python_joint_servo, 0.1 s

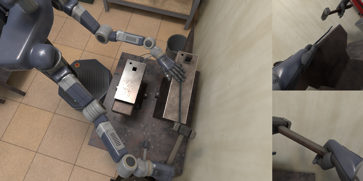R joints 52 76 13 29 37 -59 -25, 611 -698 855, 56 17 -81, 73 -56 39, 0, tips 12 48 116, 21 26 113, 6 38 71, -10 34 66, -23 37 64. L joints -32 64 12 32 38 -37 -55, 685 -232 764, 36 -44 -82, -46 68 -57, 31, tips 56 -104 75, 26 -146 93, 5 -154 101, -18 -145 97, -40 -123 85. Torso joints 351. Camera 447 -604 1646, 3 32 -95, 100 -8 0
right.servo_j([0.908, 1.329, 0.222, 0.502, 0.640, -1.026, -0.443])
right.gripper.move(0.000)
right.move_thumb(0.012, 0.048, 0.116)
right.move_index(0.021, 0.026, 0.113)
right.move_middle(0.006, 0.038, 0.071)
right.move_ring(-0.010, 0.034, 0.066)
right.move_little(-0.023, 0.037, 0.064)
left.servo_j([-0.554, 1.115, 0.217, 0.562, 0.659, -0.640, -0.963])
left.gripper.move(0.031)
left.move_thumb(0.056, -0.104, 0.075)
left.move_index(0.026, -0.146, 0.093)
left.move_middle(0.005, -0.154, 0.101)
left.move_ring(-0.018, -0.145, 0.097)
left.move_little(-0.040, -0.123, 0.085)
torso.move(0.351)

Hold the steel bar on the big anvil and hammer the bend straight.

right.servo_j([0.908, 1.397, 0.274, 0.498, 0.682, -1.105, -0.304])
right.move_thumb(0.018, 0.057, 0.113)
right.move_index(0.024, 0.016, 0.105)
right.move_middle(0.007, 0.039, 0.067)
right.move_ring(-0.009, 0.037, 0.061)
right.move_little(-0.020, 0.038, 0.059)
left.servo_j([-0.545, 1.134, 0.217, 0.471, 0.638, -0.651, -0.937])
left.gripper.move(0.016)
left.move_index(0.027, -0.143, 0.097)
left.move_middle(0.006, -0.141, 0.114)
left.move_ring(-0.017, -0.142, 0.101)
left.move_little(-0.039, -0.114, 0.094)
